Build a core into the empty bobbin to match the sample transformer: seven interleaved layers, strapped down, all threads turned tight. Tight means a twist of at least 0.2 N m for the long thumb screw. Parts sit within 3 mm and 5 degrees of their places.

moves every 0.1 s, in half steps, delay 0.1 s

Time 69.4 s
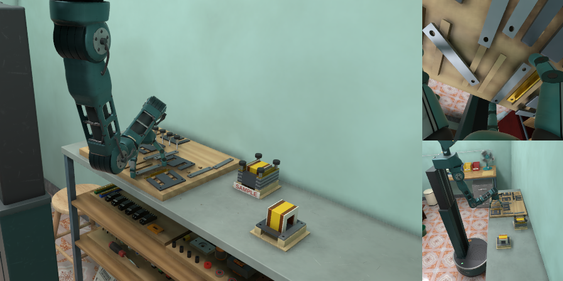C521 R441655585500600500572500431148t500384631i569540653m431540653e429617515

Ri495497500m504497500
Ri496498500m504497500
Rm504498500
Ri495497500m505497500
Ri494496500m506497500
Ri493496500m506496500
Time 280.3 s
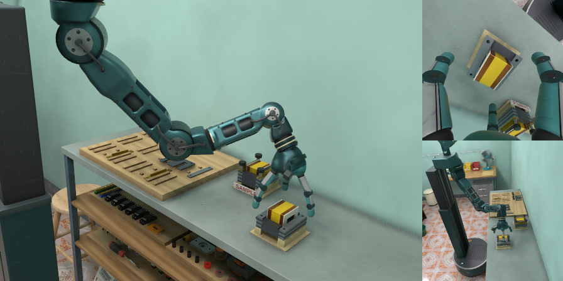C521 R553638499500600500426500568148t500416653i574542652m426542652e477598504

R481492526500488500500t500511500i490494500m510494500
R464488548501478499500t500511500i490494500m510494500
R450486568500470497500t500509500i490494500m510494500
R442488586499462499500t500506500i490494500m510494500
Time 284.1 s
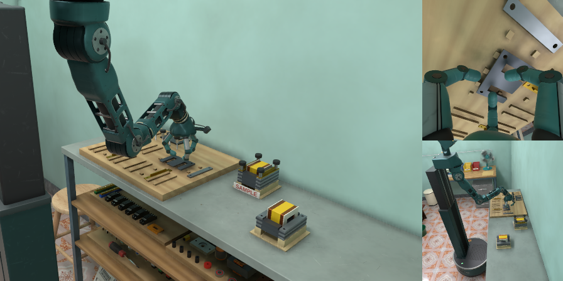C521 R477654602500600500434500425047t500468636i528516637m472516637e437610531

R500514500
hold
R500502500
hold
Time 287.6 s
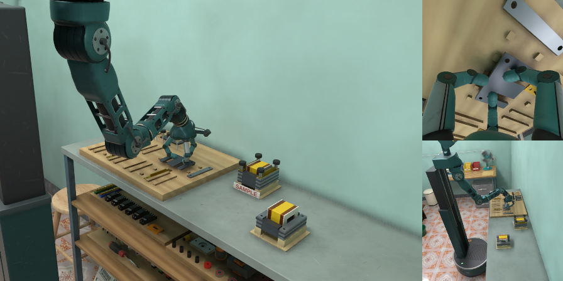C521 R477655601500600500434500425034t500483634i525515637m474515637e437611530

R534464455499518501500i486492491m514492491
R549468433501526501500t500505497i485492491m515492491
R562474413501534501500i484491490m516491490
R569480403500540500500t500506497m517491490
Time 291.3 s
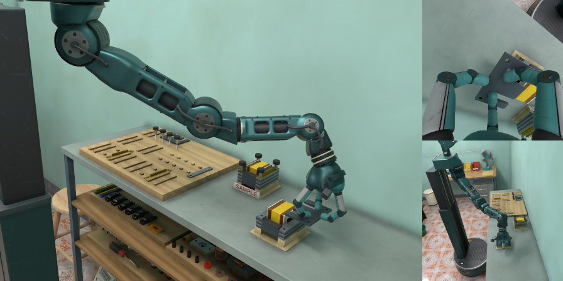C521 R572640481497600502429496570034t500483635i525515636m474515637e495578494

R501536499t500510495i475488481m525488482e500540500
R500524500i475488481m525488481e499526499
Ri475488481m525488481
Rt500510494i475488481m525488481
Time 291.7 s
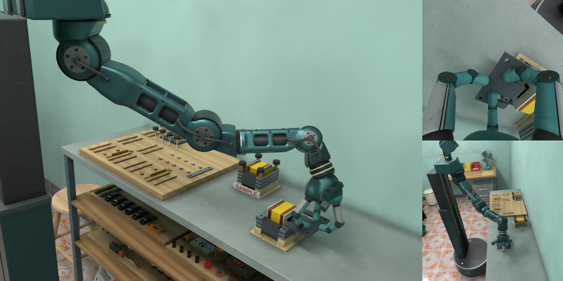C521 R572647481497600502429496570034t500483636i525515637m474515637e495586494

Ri475488481m525488481
Ri475488481m525488481
Ri475489481m525489481
Ri475489481m525489481
Ri475489481m525489481
Ri475489481m525489481
Ri475489481m525489481
Ri475489481m525489481
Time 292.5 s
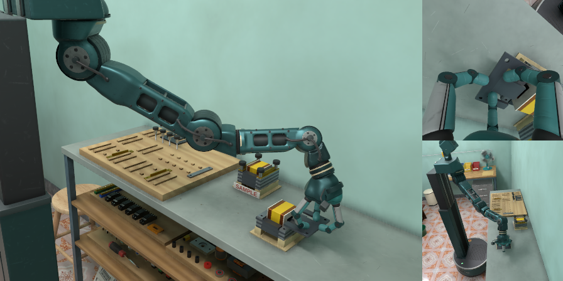C521 R572647481497600502428496570034t500483636i525515636m474515637e495586494

Ri475489481m525489481
Ri475489481m525489481
Ri475489481m525489481
R497502500i475489481m525489481
R496506502499500499500t500509494i475489480m525489481
R496510504i475489480m525489481
R495508506500498497500i475489481m525489481
R492508509i475489481m525489481
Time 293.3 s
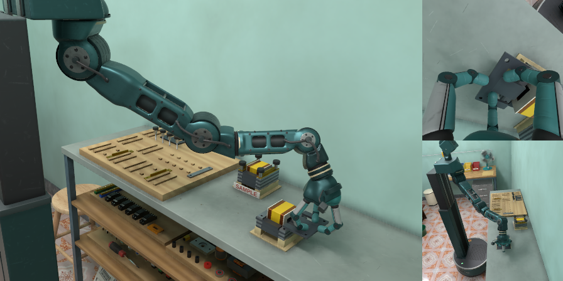C521 R572649481498600502428497570034t500483636i525515636m474515637e494588495

R489506509i475489481m525489481
R489502509i475489481m526489481
R490500507t500509495i475489481m526489481
R493498507i475489481m526489481
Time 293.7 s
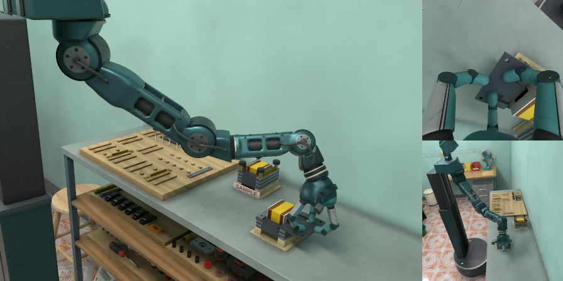C521 R570650483499600502428498569034t500483636i525515636m474515637e492592496

Ri475489481m526489481
R497498503i475489481m526489481
Ri475489481m526489481
Ri475489481m526489481
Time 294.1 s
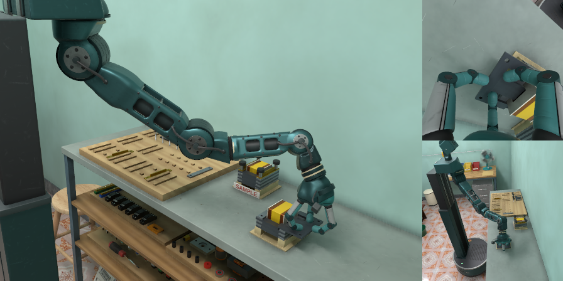C521 R569650484499600502428498569034t500483636i525515636m474515637e491593496

Ri475489481m526489481
Ri475489481m526489481
R496498502i475489481m526489481
R493498504i475489481m526489481
R488498510i475489481m526489481
R485496513i475489480m526489480
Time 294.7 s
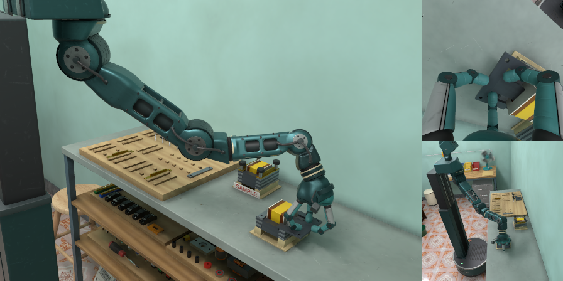C521 R568651484499600502428498569034t500483636i525515636m474515637e490594496

R484498515i475489480m526489480
R486498515i475489480m526489480
R490498510i475489480m526489480
R495498506i475489480m526489480
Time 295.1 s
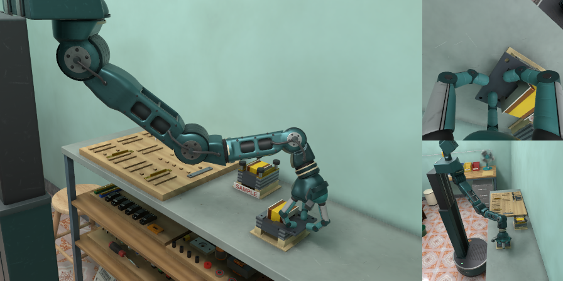C521 R565650487499600502428498569034t500483636i525515636m474515636e487598498

Rt500508495i475489480m526489480
Ri475489480m526489480
Ri475489480m526489480
Ri475489480m526489480
R497500500t500505497i482492488m518492488
Rt500501499i495498498m505498498
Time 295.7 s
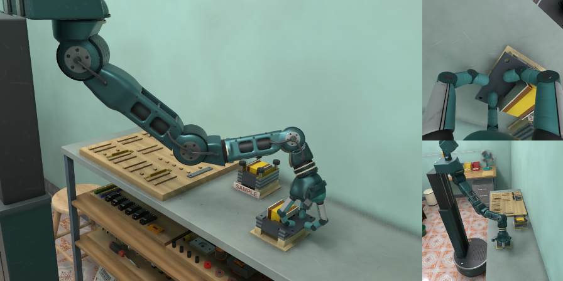C521 R565651488499600502428498569034t500483636i525515636m474515636e487598498

Rt500499500i501500500m499500500
R500500500t500498500i501501500m499501500
Rt500497500i502501500m498501500
R500500500499500499500t500497500i503502501m497502501
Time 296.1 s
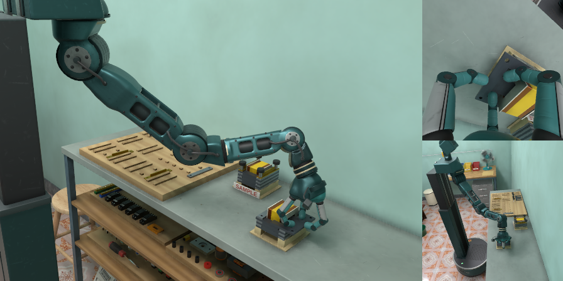C521 R565651488499600502428498569035t500482636i526515636m474515637e487598498

Rt500492501i502501500m499501500
Rt500492501i499500500m501499500
Rm503498499
Rt500497500i497498500
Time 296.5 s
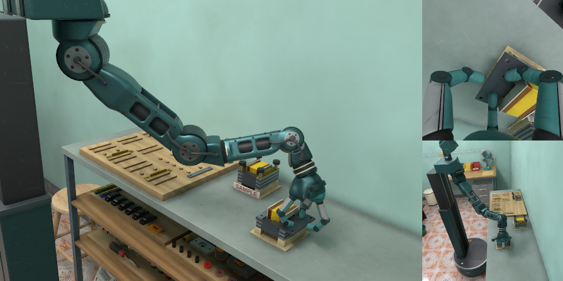C521 R565651488499600501428499569043t500474637i527516637m473516637e486599498

Rt500498500i498499500
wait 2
R500496500
R501492499m501499500
R504488496
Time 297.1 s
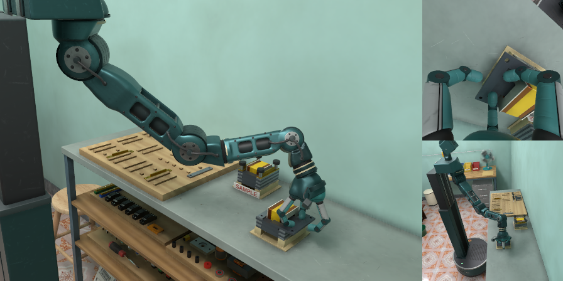C521 R565650488499600501428499569042t500471637i526515637m474515636e486599498

R508486491
R518490484
R525496476499500499500
R529502472
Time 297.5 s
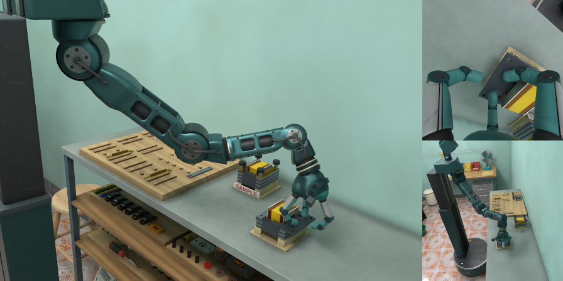C521 R567648486499600501428499569041t500471637i525515637m475514637e489596497

R525510474
R518514484
R507516493
R496512504
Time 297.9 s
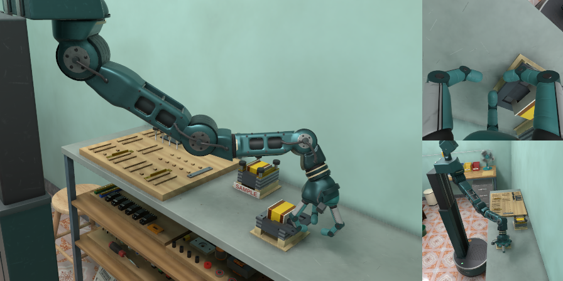C521 R572650481499600501428499569041t500471637i525515637m475514636e493590495

R485506513
R478502521
R477502522
R481502520
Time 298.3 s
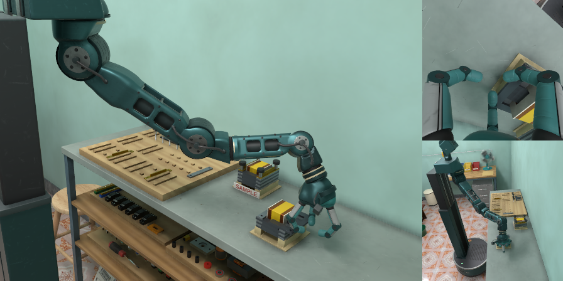C521 R569651483500600500428500569041t500471637i525514637m475514636e491593496

R484504518m499500500
R489504512
hold
R497502503
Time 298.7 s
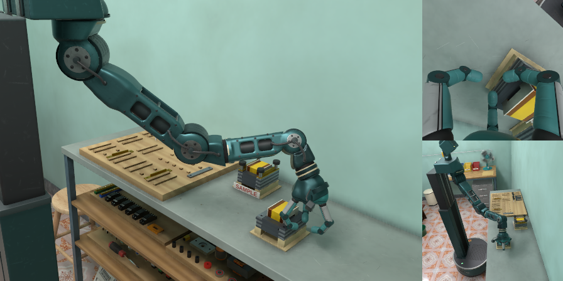C521 R566651487500600500428500569040t500471637i525514636m475514636e488597498

hold
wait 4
R500502500t500505500i496498501m504498501
R503498497i496498500m504498500
R506484500499498501500m504498500
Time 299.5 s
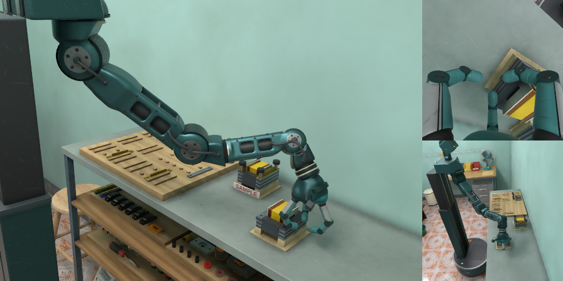C521 R566651487500600501428499569039t500472637i524514636m476514636e488597498

R510466507t500503498i495497497m505497497
R505448527499494504500t500508495i488493492m512493492
R493436546497492509500t500499500i498499500m502499500
R473442567496490510500t500503499i495497498m505497498
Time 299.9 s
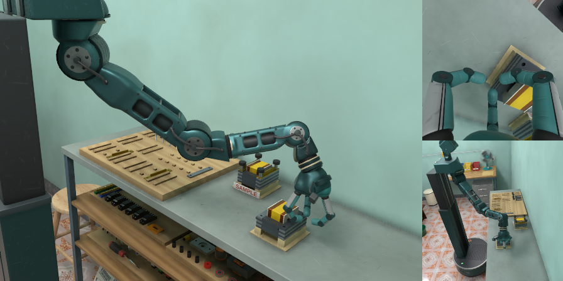C521 R567645489498600500426499568024t500479634i517510634m483510634e490595499

R455454581495490509500t500496503i506504505m494503505
R432480584496490507500i505503503m495503503
R415502579496490504500
R405522573496490502500
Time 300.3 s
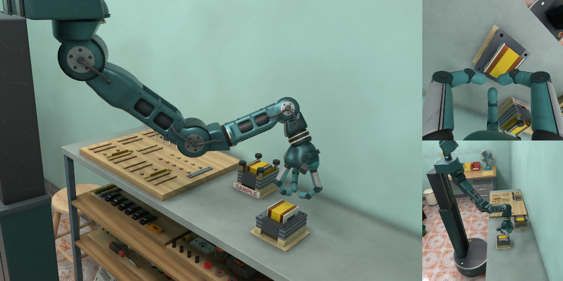C521 R558635504493600496422497562025t500478636i518510636m482510636e486598508

R402532570497492500500
R405534573497492503500
R412532580497492503500
R421522591497492506500
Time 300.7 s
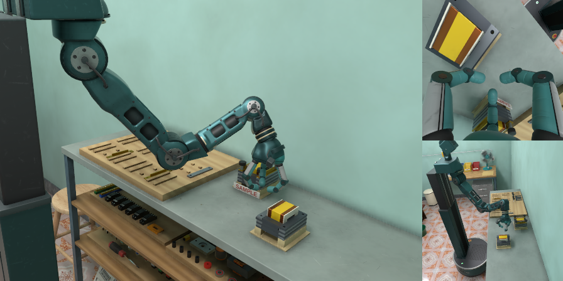C521 R538640520493600493418498557029t500477636i520511636m480512636e471611514

R428512597496492507500
R434504603495490509500
R434502603496488510500
R429504597497486509500
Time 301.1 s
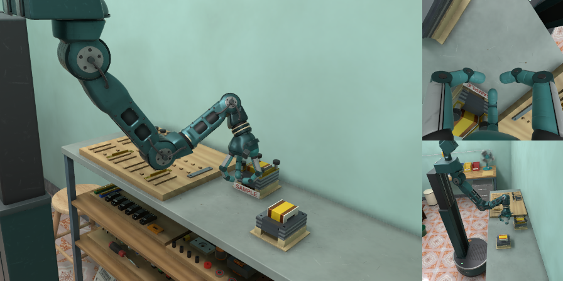C521 R522644540490599489414497551029t500477636i520511636m480512636e462614523

R423510592497484509500
R417514589497480509500
R420514589500480508500
R428510586500480508500
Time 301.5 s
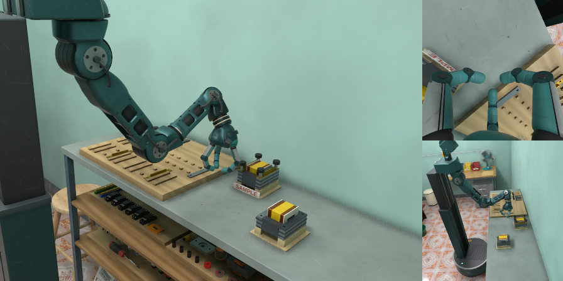C521 R506645560486598485409493541030t500477636i520511636m480512636e455613532

R442504580500482508500
R460500561500486506500
R476500538502490504500
R489498517
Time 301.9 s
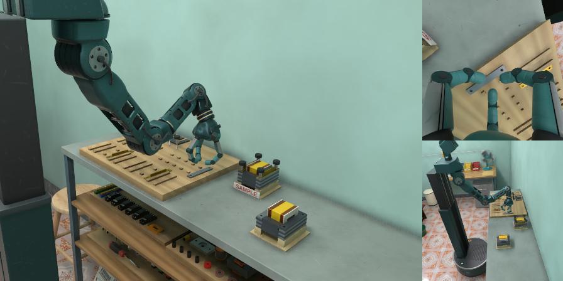C521 R493647576483597482405489528030t500477636i520511636m480512636e451611540

hold
R500500500
hold
hold
